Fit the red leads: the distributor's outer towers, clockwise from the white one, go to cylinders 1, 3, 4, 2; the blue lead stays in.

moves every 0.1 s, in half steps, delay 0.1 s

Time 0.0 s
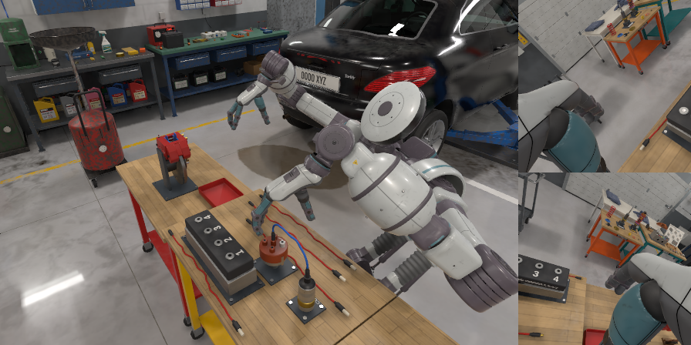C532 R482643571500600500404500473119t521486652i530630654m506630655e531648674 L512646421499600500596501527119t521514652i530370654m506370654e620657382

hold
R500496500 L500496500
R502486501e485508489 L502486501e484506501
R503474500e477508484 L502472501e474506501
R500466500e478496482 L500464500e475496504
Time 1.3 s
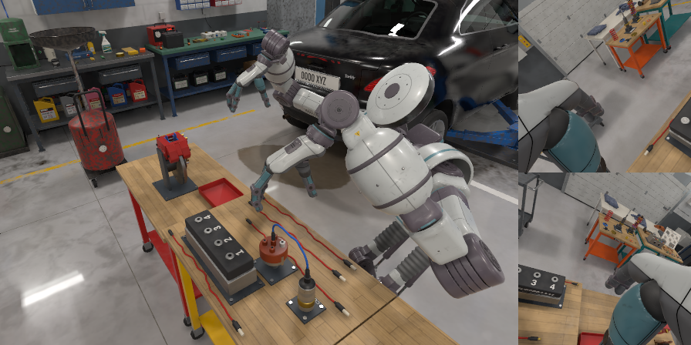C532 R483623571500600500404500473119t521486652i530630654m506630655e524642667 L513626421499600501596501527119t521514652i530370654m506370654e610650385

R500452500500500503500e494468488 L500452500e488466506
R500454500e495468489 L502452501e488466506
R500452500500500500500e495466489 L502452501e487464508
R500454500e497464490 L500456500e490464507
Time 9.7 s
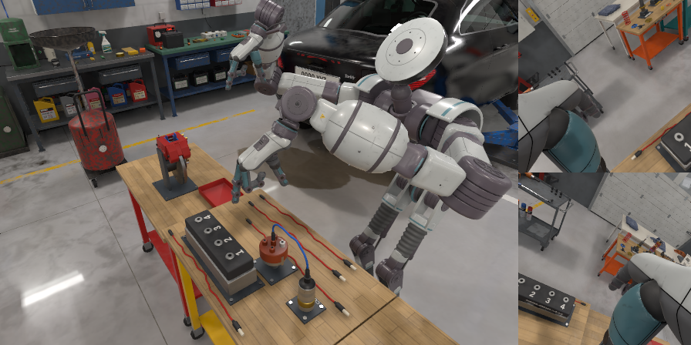C532 R481596558500600500412500452085t521486652i522629653m509555593e501622652 L492635436505600506589493544085t522514652i522371653m509446593e618616415

L439584503500494503500e477474515
L445580495499492502500e478468516
L452570488498492503500e480466518
Re502496504 L461572482498492503500e480472518
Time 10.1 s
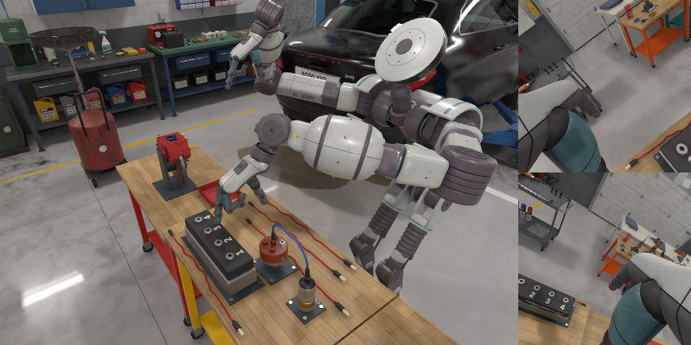C532 R481597557500600500412500452085t521486652i522629653m509555593e501621652 L480652436505600506587493549085t522514652i522371653m509446593e612610419

L466564475498492503500e483472517
L473560468496492502500e484478515
L476546465496492505500e492472514
Re499504494 L483542463495492504500e488474516
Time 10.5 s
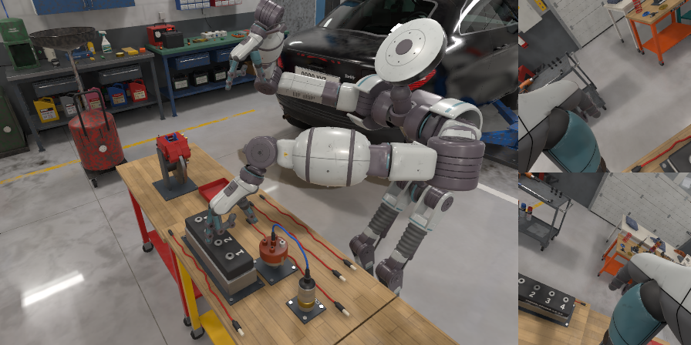C532 R481597557500600500412500452085t521486652i522629653m509555593e501621652 L473665430503600504584495553085t522514652i522371653m509446593e608605423

L489532465495494504500e493476513
L492528467495494504500e495480511
L491520471496494505500e497486508
L495516476496496502500e494488508
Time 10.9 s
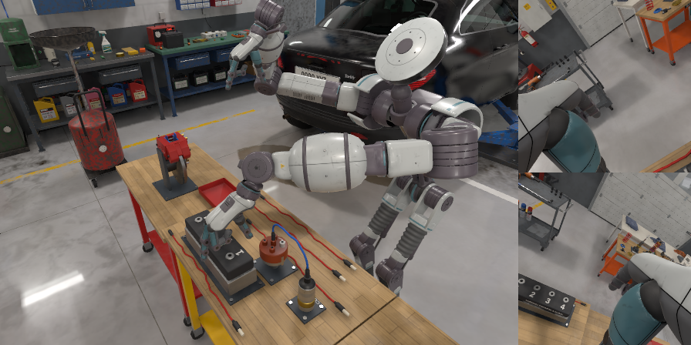C532 R481597557500600500412500452085t521486652i522629653m509555593e500622652 L471671423501600502582498557085t522514652i522371653m509446593e606600426

L497510480e498490506
L498504489499498502500e500494503
Le500500500
L498498499
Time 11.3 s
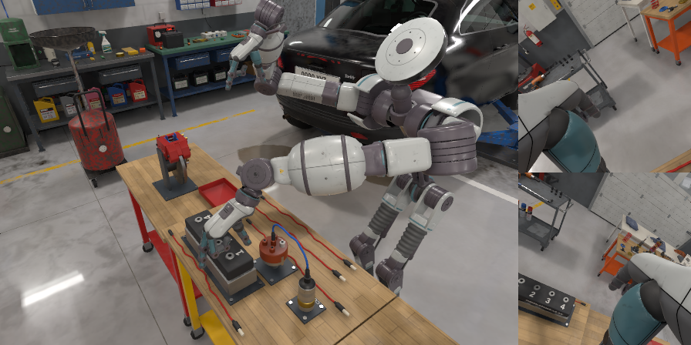C532 R481597557500600500412500452085t521486652i522629653m509555593e500622652 L470672420500600500581499559085t522514652i522371653m509446593e606599426

hold
L500500500
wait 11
R481520496t500503501i500490502e508494523 L500510500t500497501i500510502
R463540490500498500500t500506501i500486502e515488541 L500520500t500494501i500514502
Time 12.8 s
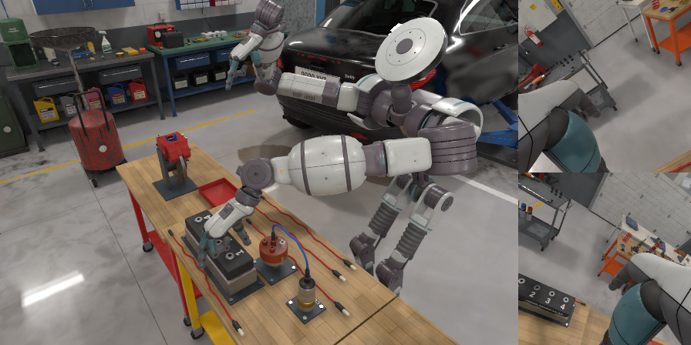C532 R481597557500600500412500452085t521486652i522629653m509555593e501621653 L470672420500600500581500559085t522514652i522371653m509446593e606599426

R442558488t500509501i500485501e520486551 L500530500t500491501i500515501
R429570486500498500500t500510500i500489500e515498541 L500532500t500490500i500512500
R423578484499498502500t500510500i500490500e505524524 L501538498t500490500i500510500
R422578481497496500500t500510500i500490496e499534509 L500538497t500490500i500510496
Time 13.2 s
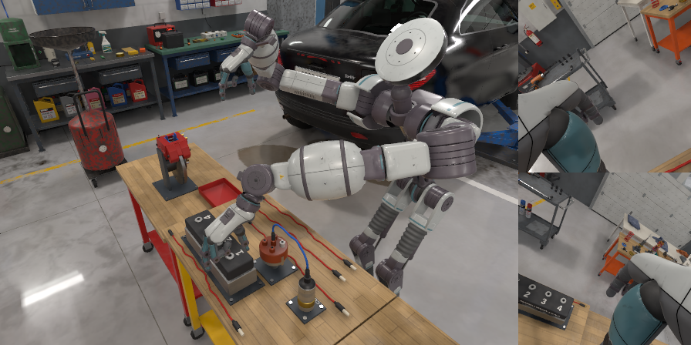C532 R469610555501600501413501451064t522498653i522610654m509555593e504621661 L470678420500600500581500558064t522502653i522390654m509446593e605602426

R422582481t500511500i501489490 L501542498498500499500t500489500i501510490
R424582482499498502500t500510499i502490485 L500540500t500490499i502510485
R424580482t500510494i502491485 L500536500t500490494i502509485e493512500
R424580482499496502500t502511487i502492491e492546487 L500540500t501489487i502509491e494510501
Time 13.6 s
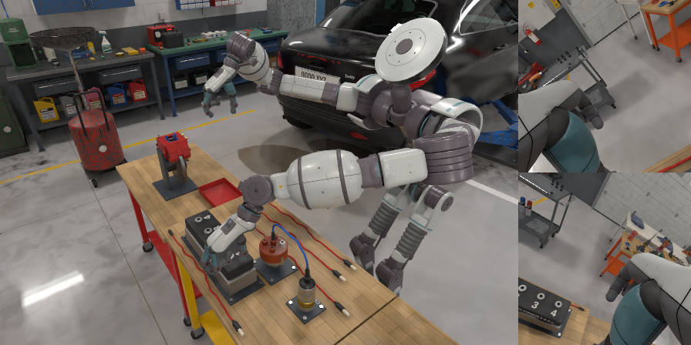C532 R452627550501600501414501449044t522511652i524595641m509555593e502629660 L470687420500600500581500558043t522489653i523405641m509446593e604605425

R427582482t502511482i501491497e491548481 L500540500t502489482i501509497
R425586481499498502500t501509486i500497499e493544483 L500542500t502491486i501503499
R424584482500498503500t500508493i500496500 L500540500t501492493i501504500e500530490
R427584485500496503500t500509498i500497500e495526486 L502542501t500491498e503546485
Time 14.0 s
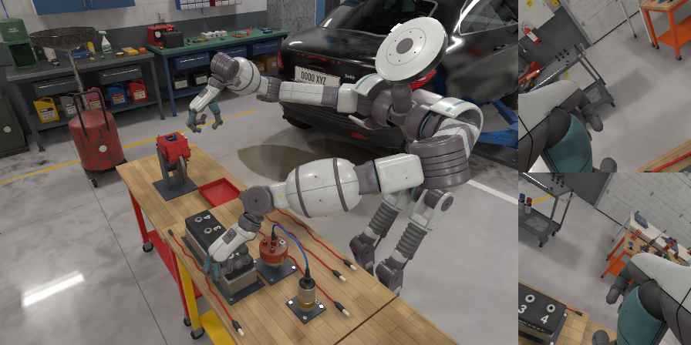C532 R437644547501600500415501447026t524525634i525587635m509555593e500638655 L470695420500600499581500559025t524475634i525413635m509446593e603609425

R428586483t500503502i501493498m500500499e494532478 L503544500t500497502i501506498m500500498
R430578481498498503500t500495500i500499500m500499500e494534474 L500534497t500505500i500501500m500500499
R433592484499498502500t501497499e494540471 L501544498t500503499
R432590485499498502500t501502499m500500501e494536471 L500544500t500498498m500500501
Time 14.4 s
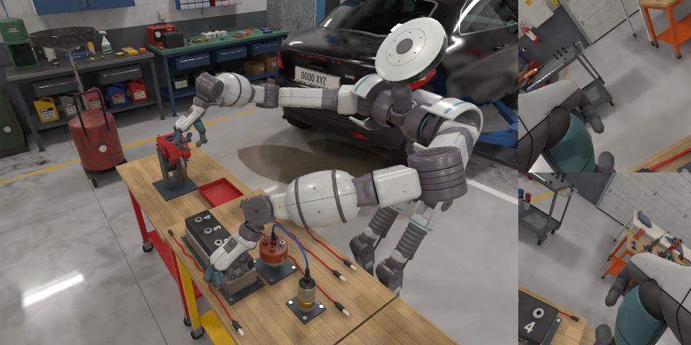C532 R423659543501600501416501446019t524528635i526582634m509554592e499643651 L470703420500600499581500559020t524472635i526418634m509445592e602615424

R435592485499498502500t500505499e493534468 L500542500t500495499
R437594484499498502500t500505500e495534466 L501544498t500495500
R439590486499498502500t500508497i501492497m500500498 L501544498t501493498i501507497m500500499
R442594485500498503500t500501500i500499500m499500500 L500544500t501486495i502515493m500501496
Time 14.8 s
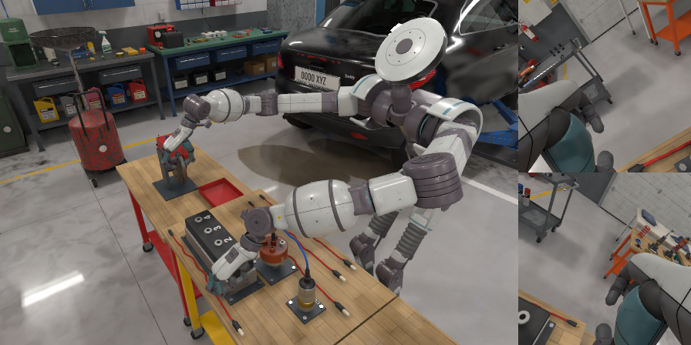C532 R408681540501600500417501444017t524532633i525584635m509554593e498652642 L470713420501600500581500559017t524468633i526417635m509445593e600621424

R445598487500498503500t500500501i500502500 L500544500t500500501i500498501m500500501
R448600487t500498501m500500501 L500544500m500500502
R452602488499498502500 L500546500t499507503i498491504
R458604490e502534457 L502548501e493522503
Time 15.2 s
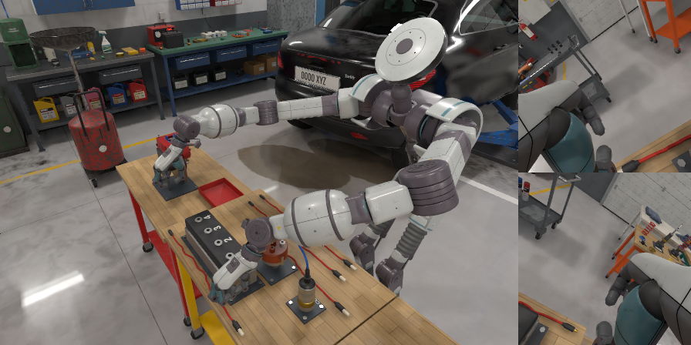C532 R396701537501600500418501443015t524533633i526584635m508554593e497660632 L471723420501600500581500559013t525466633i526418635m509446593e599626424

R464606491500498503500e503534458 L500546500e492520504
R469604492e504536456 L501544498e492522504
R477606494e508540459 L501544498e493522503
R484598495499500502500e509538464 L500540500e493520503
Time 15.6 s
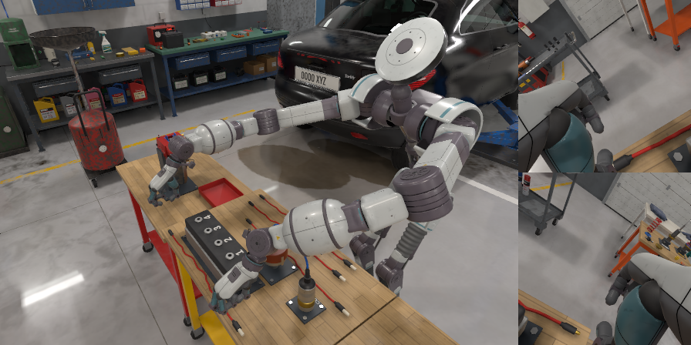C532 R389724536501600500419501442016t524533633i526584635m508554593e498667622 L471733419501600500581500559015t524467634i525417635m509446593e597631425

R490580497e508532471 L500534500e496518502
R496562499e507526480 L500524500499500502500e497514500
R498532499e503514492 L500512500
hold
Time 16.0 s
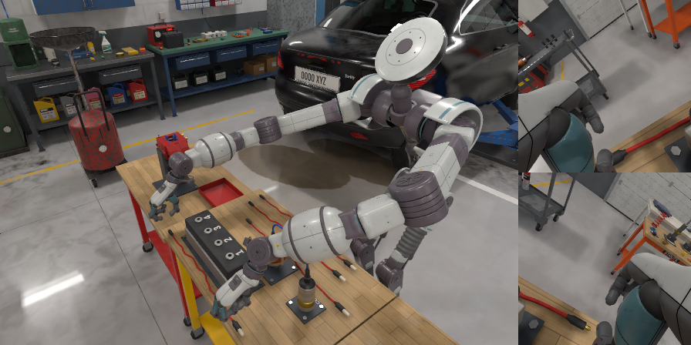C532 R387739535500600500419500442016t524533633i526584635m508554593e499673617 L470739419500600499581500559015t524467634i525417635m509446593e596634425

L502500501
R500498500
R501504498 L501504498
R504516488500498500500 L502516494500502500500
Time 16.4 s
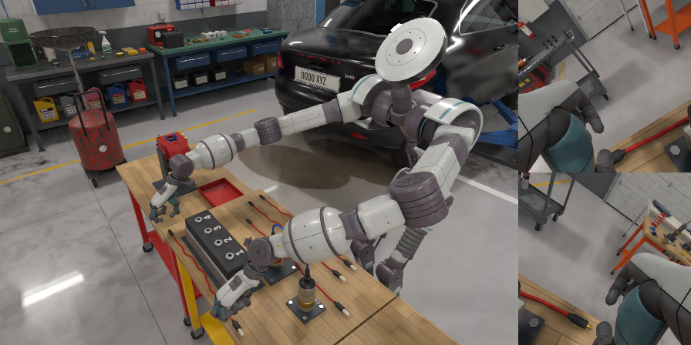C532 R387739535500600500419500442016t524533633i526584635m508554593e499673618 L471740419500600499581501559015t524467634i525417635m509446593e596634425

R508528476500496500500 L504528488
R509546474 L504546488
R505560484 L501560491e499554502
R501562491 L501562496e500558503
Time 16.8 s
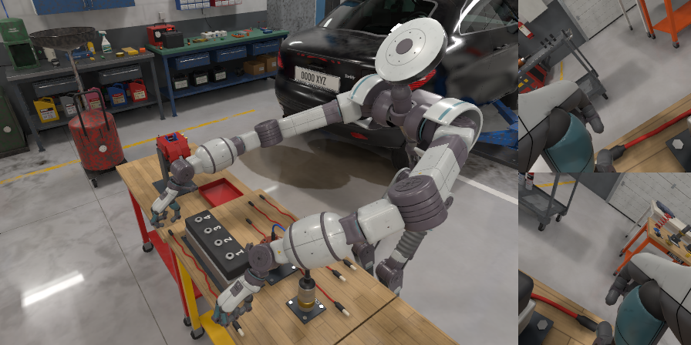C532 R389747531500600500420500440016t524533633i526584635m508554593e501676612 L471747417500600499582500558015t524467634i525417635m509446593e596642425

R501554496500498500500 L500552497e496542505
R501538498 L500536500e494524505
R502528501 L502528501500502500500e494518505
R499512502i500500501 L503520502i500499501
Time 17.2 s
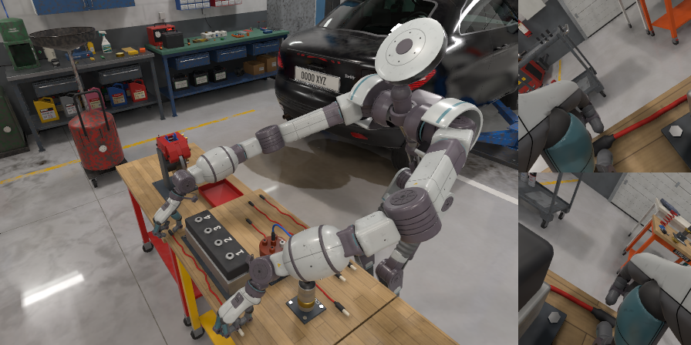C532 R389757530500600500420500440016t524533633i526584634m508554593e502679607 L471756417499600499582501558015t524467633i526417634m509446593e595648426

hold
L502520501
Li500499502
Ri499500502 L502518501t500501501
R498508499 L502512501
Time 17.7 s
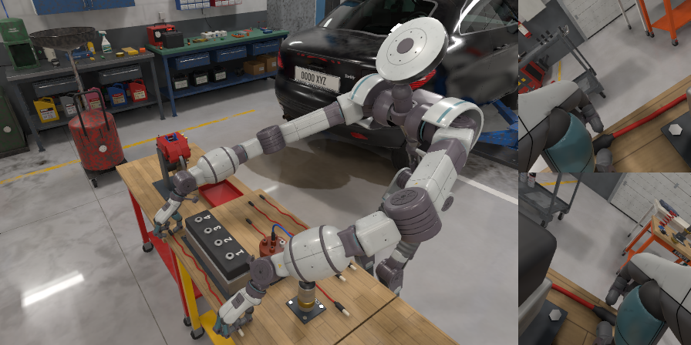C532 R389757530499600499420499440015t524533633i526583634m508554593e502680607 L471756417499600499582501557015t524467633i526417634m509446593e595648426

R498504499t500501500 L502506501t500499501i500500502
Rt500505500i500497501 L500504500t500496501i500503502
Ri501496500 Li500504501
Ri501496500 Lt500496500i500504501
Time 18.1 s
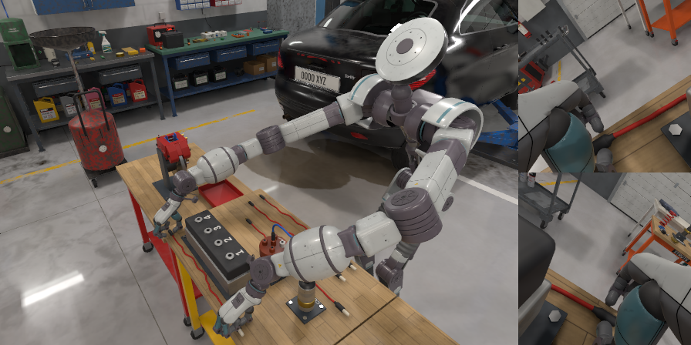C532 R389757530500600499420499440012t524536633i526581635m509554593e502679607 L471756417499600499582501557012t524464634i526418635m509446593e595648426

Ri501496501 L502506501i500504501
Rt500501500i500496501 Li500504501
Rt500502500i500496501 Lt500499500i501504501
Rt500502500i500496501 Lt500498500i501504501
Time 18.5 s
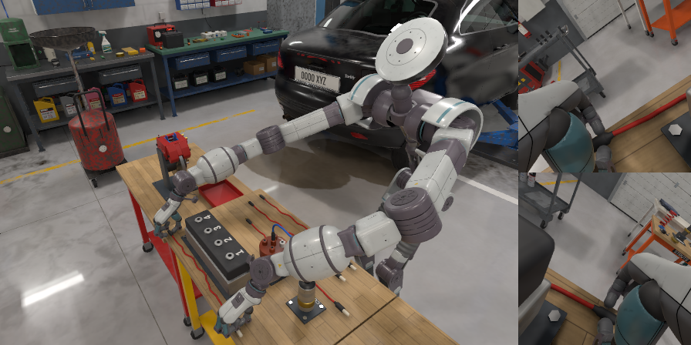C532 R389757530500600499420499440006t524538633i527576635m509554593e502679607 L471756417499600499582501557007t524462634i526423635m509446593e595648426

Rt499503500i500496501 Lt500502499i500500501
Rt499504500i500496501 Lt501492495i501508496m500500498
Rt500499500i500500501 Lt502481490i503517490m500501496
Rt502509496i502492496m500500498 Lt503474487i504522486
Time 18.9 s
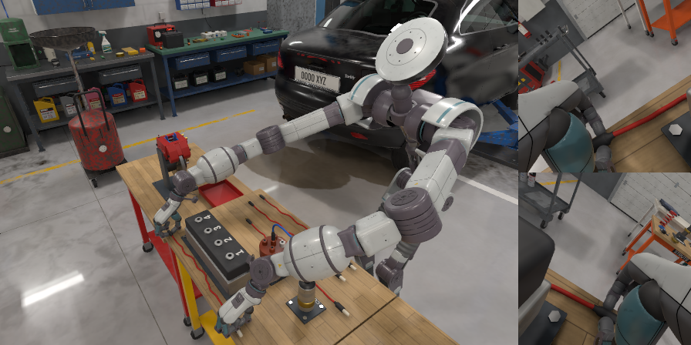C532 R389757530500600499420499440002t524540634i527572635m509554593e502679607 L471756417500600499582501557004t524460632i527426634m509446592e595648426

Rt503519490i504483490m500499496 Lt503476488m500500496
Rt504526485i505477484 Lt504476488i504523487m500500496
Ri505478486m500500496 Lt504477489m500500496
Rt504525486i505477485m500500496 Lt505477489m500500496
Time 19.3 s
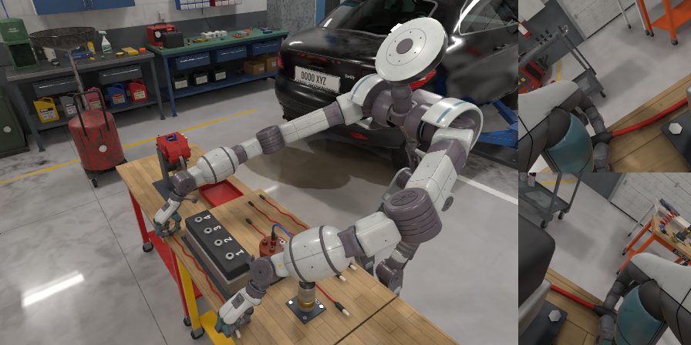C532 R389757530500600500420500440000t524543632i527570634m509553589e502679607 L471756417500600499582501557001t523458631i528426634m509446587e595648426

Rt504525487m500500496 Lm500500496
Rm500500496
Rm500500496 Lm500500496
R500500500 L500500500
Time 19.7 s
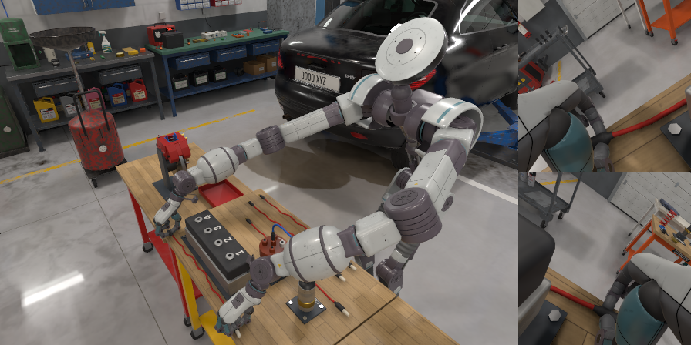C532 R389757530500600500420500440000t524544632i528571634m509554584e502679607 L471756417500600499582501557001t523458631i528426634m509446582e595648426

R500484500i505476485m500500496 L499478502502498501500
R500462500498500499500 L496448505505498504500m500498499e514470488
R500442500497500498500 L493416513513496509500e526456482
R500438503494500495500m500502499 L492402521522494514500e535460476
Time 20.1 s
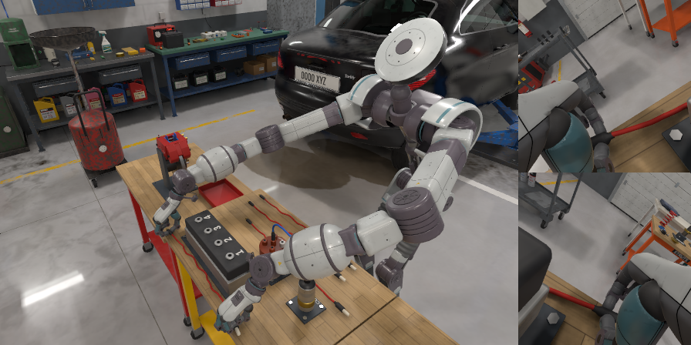C532 R389752530500600499420500440000t523544632i527570635m509554580e501677611 L470749418498600502581501558001t523458631i528426634m509445579e598642424

R500440500492500494500 L487402525526492519500e540470475
R502454501491500491500 L485414528529490521500e539480476
R498458499491500491500 L482422532532490523500e537484480
R497464500491500491500 L483428534531490525500
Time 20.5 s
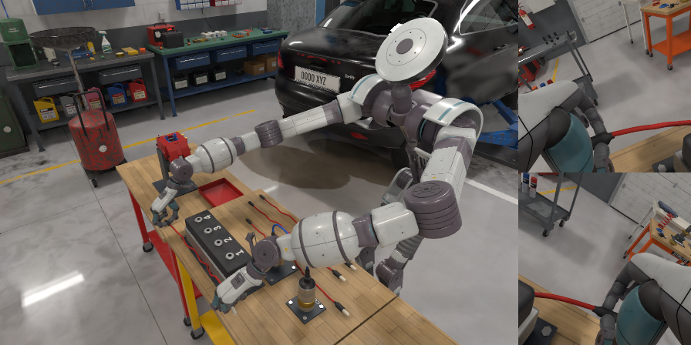C532 R389740530505600494420500440000t523544632i527570635m509556579e500673613 L467728424482596520577501564002t523458631i528426634m509444579e607637419

R500464500490500493500 L483432534528490525500
R502470501490500493500 L484436535528490525500
R500470503489500492500 L483438537528490525500
R499470502490500490500 L482440542527488527500e525516489
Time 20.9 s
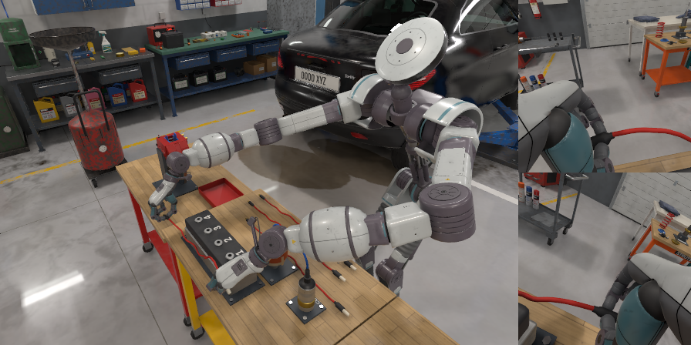C532 R389733530510599487420500440000t523544632i527570635m509556579e499671614 L463713432463585538572500569002t523458631i528426634m509444579e613639415

R500472503490500490500 L484444543527488527500e525524489
R502470501487500491500 L483440547526488529500e521536491
R501472506485500489500 L484442550525486528500t507477488i504523485
R499466504485500489500 L482438556523486529500
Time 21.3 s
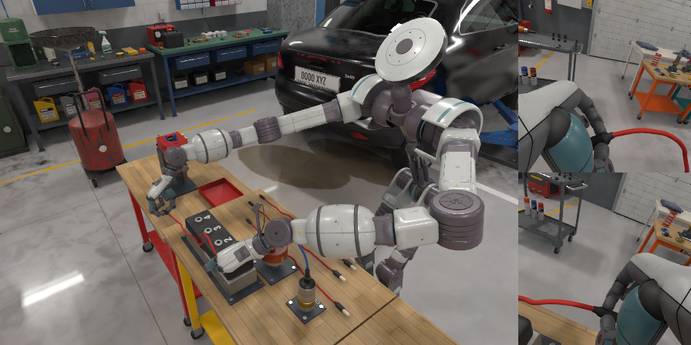C532 R389727530516597480420501440000t523544632i527570635m509556579e499670614 L459701441447570547566500575002t523458631i528426634m509444579e617643414

R501468506485502487500 L483442562523484529500
R501468506483502486500 L482444566521482530500
R501468506481502486500 L482444573519482528500e485580521
R501468508477502484500 L480444582518480530500e473580530
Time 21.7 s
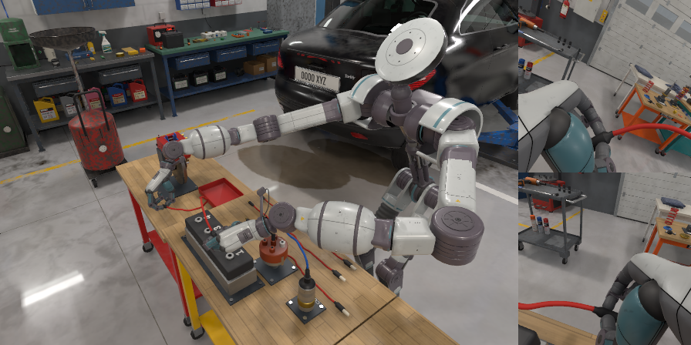C532 R390719531525591467420501441000t522544632i527570635m509556579e498668613 L454685455426547549555500583002t525458632i527426634m509444579e617661416

R502468514476502482500 L480448589516476529500e458584541
R503468517474504481500 L477454600513474529500e443602562
R505470521472506480500 L476462608510472527500e429632592
R504470522472506480500t507524487i505476484 L476472616508470526500e420636615
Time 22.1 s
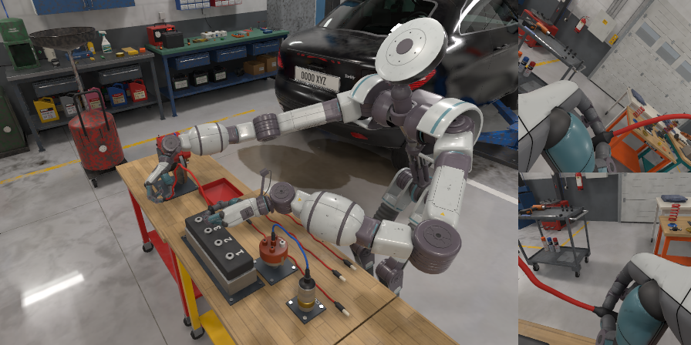C532 R391711533535579450418500443000t522544632i527570635m509556579e498667615 L450672473411525539540501591002t525458632i527426634m509444579e606681428

R506478526472506480500 L475492617506468522500e411610623
R506474526471508482500 L473502619505466521500e409584629
R508480530473510483500 L473526616504466518500e421592650
R509482531475512484500 L475548610502468514500
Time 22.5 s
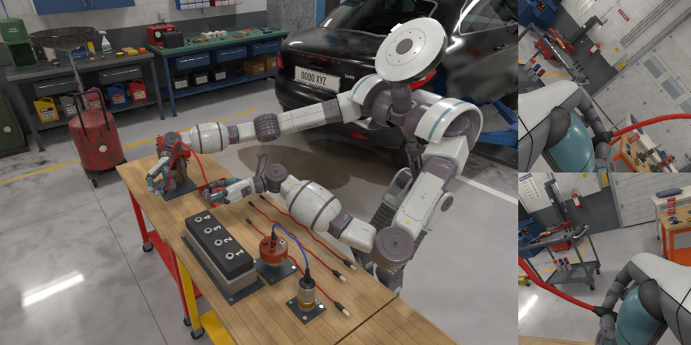C532 R392705537542562434415501447000t523544632i528570635m509556579e499672622 L445670496402510519519500598002t525458632i527426634m509444579e589701455

R508486530478514489500 L476572591500474510500
R508490526485516494500e523544571 L476590571499480509500e469544601
R510492520492516497500 L473604547500486507500e481534578
R511494515498516499500 L469604529501490506500e486526564
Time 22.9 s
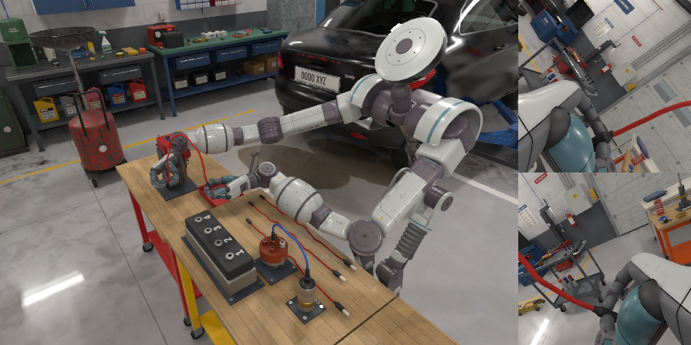C532 R394701543538550422410500457000t523544632i528570635m509556579e504681636 L439686512400502502502500600002t525458632i527426634m509444579e582712477

R511498513506516502500 L459598515500494503500e486518557
R509498509511516505500 L450584508t504477489e490524572
R506496505513512507500 L446558503e495530583
R506500502514510505500 L453540503500500500500e494528580
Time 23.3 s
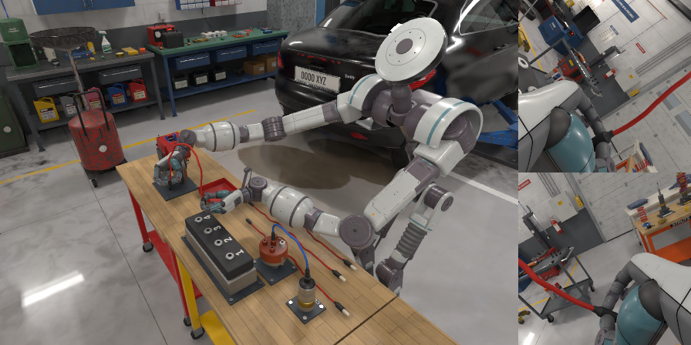C532 R395700545527554421405500467000t523544632i528570635m509556579e507682648 L430705515400500498498500600002t525458632i527426634m509444579e580717492

L473520500e496516549
R501500498503502502500 L491506499
hold
hold
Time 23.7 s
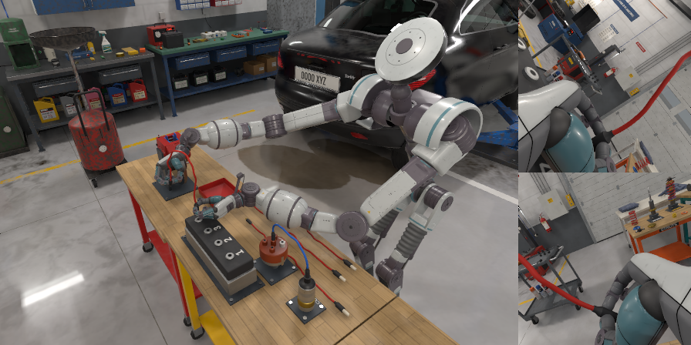C532 R395701546524559423404500471000t523544632i528570635m509556579e507682650 L425708515400500498498500600002t525458632i527426634m509444579e579719498

hold
hold
L501508498
L505514496e510514510
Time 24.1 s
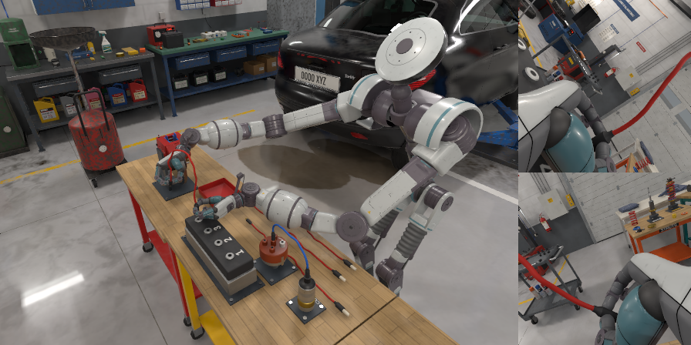C532 R396701545523559423404500471000t523544632i528570635m509556579e507682650 L425709515400500498498500600002t525458632i527426634m509444579e580719498

L505518496e513518517
L501516498e509516519
L499512502e505510516
Rt507524487i505476483 L499512502e505508514
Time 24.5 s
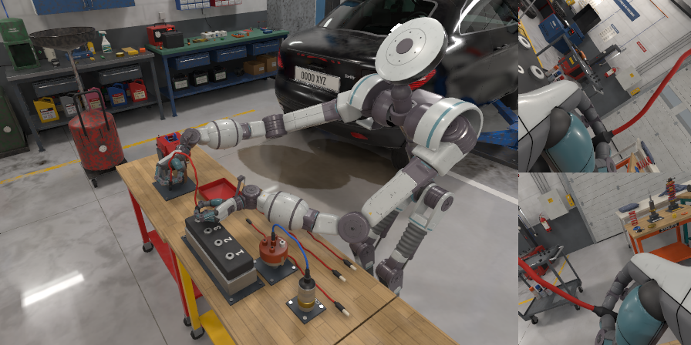C532 R396701545523559423404500471000t523544632i528570635m509556579e507682650 L425712514400500498498500600002t525458632i527426634m509444579e582723502

L498506499500500493500e500500503
L500506497501500486500e496496492
L500502500501500488500
L500502500499500494500
